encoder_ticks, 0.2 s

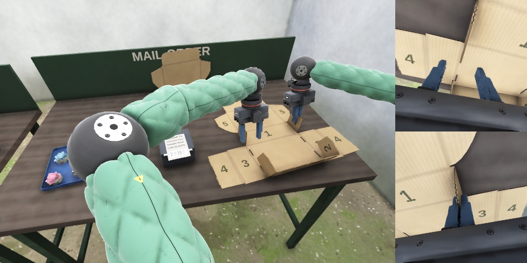R joints 96 33 -92 78 104 -103 43, 876 -183 873, -26 -2 -96, 7 -100 0, 2. L joints 111 25 -113 87 124 -86 58, 806 52 889, -27 -2 -96, 8 -100 0, 55. Torso joints 470. Base. Camera 313 349 1416, 73 -14 -67, -21 -98 -3
3135,2425,1003,2941,3231,875,2532,2,3316,2336,758,3037,3457,1071,2709,55,470,0,0,2048

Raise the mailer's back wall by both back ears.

3139,2457,1011,3008,3183,934,2557,0,3317,2336,759,3037,3457,1071,2709,55,470,0,0,2048
